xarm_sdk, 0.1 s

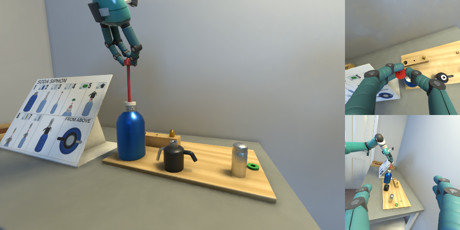R 450 -249 360, 32 95 -7, 90 -28 33, 126, tips 0 -75 146, 12 74 147, -12 74 147. L 511 303 293, 65 15 -75, -14 -94 -31, 9, tips 0 14 145, 12 -5 143, -12 -19 147. Base. Head 23 8. Camera 187 36 197, 91 39 -15, 39 -92 0
right.set_servo_cartesian([450.2, -248.9, 359.6, 101.6, -70.1, 150.5])
right.set_gripper_position(850)
right.move_thumb(0.0, -74.9, 145.6)
right.move_index(11.5, 73.6, 146.7)
right.move_middle(-11.5, 73.6, 146.7)
left.set_servo_cartesian([511.2, 302.9, 292.9, -157.5, -36.0, -22.4])
left.set_gripper_position(60)
left.move_thumb(0.0, 13.9, 144.8)
left.move_index(11.5, -4.8, 142.6)
left.move_middle(-11.5, -19.4, 147.1)
base.move(0.0, 0.0, 0.0)
head.move(23.1, 8.4)

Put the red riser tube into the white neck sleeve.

right.set_servo_cartesian([450.2, -248.8, 359.6, 101.6, -70.1, 150.6])
left.set_servo_cartesian([511.3, 302.9, 260.7, -157.6, -36.0, -22.4])
left.set_gripper_position(0)
left.move_thumb(0.0, 3.6, 140.6)
left.move_index(11.5, -5.5, 142.9)
left.move_middle(-11.5, 0.0, 139.6)
base.move(-0.1, 0.0, 0.0)
head.move(23.0, 8.3)
